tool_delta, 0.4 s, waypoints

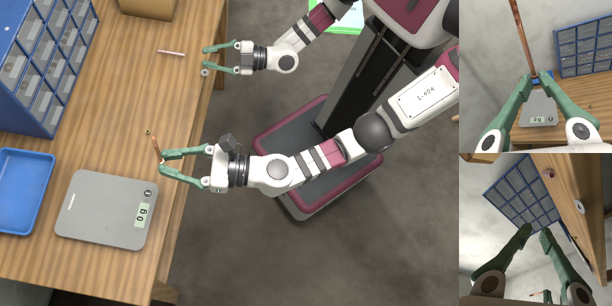R -32 894 637, -100 -1 0, 0 66 -75, 16. L -99 719 268, -99 1 10, 10 0 99, 11. Camera 1722, 3 93 37, 100 -3 0

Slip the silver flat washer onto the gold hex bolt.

R524533459494486439500 L500500500500500500489
